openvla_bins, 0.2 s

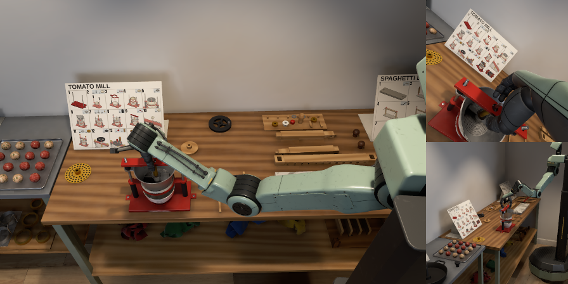R -214 63 1227, 5 70 71, -4 -71 70, 50, tips 20 22 149, 30 91 150, 8 91 150, -14 48 78. Base. Camera 1948, -2 -70 -72

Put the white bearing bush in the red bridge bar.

128 124 124 128 128 128 111 128 128 128 128 128 128 128 128 128 128 128 129 128 128 128
